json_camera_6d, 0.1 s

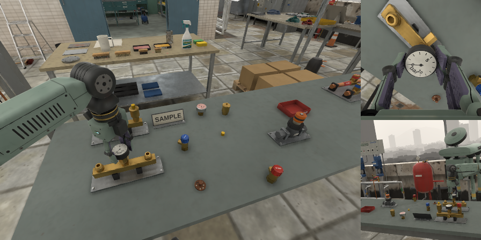R -191 100 518, 0 77 64, 43 -58 69, 50. Base. Head -7 40. Camera 537, 0 -76 -65
{"arm": {"position": [-0.191, 0.100, 0.518], "rotation": [-0.903, -0.275, 0.329, 0.429, -0.581, 0.692], "gripper": 0.050}, "base": [0.000, 0.000, 0.000], "head": [-0.126, 0.702]}

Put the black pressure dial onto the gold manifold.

{"arm": {"position": [-0.190, 0.103, 0.521], "rotation": [-0.904, -0.276, 0.328, 0.428, -0.582, 0.691], "gripper": 0.044}, "base": [0.000, 0.000, 0.000], "head": [-0.124, 0.702]}
